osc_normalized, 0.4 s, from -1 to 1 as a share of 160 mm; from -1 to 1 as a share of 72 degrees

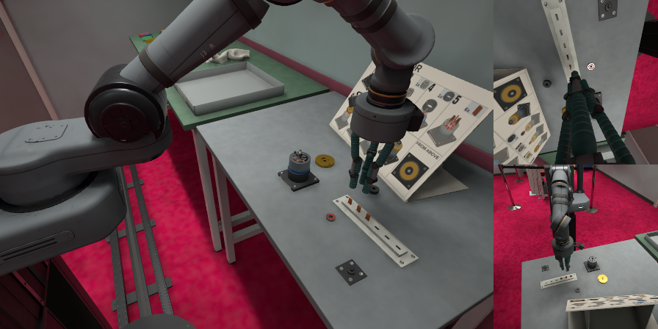R 633 -139 105, -1 2 -100, -87 -49 0, 18. Base. Camera 209 -477 535, 32 73 -60, 90 -43 -5

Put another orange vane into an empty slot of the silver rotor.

[0.047, -0.205, -0.207, -0.009, -0.002, 0.000, 0.72, 0.000, 0.000, 0.000]
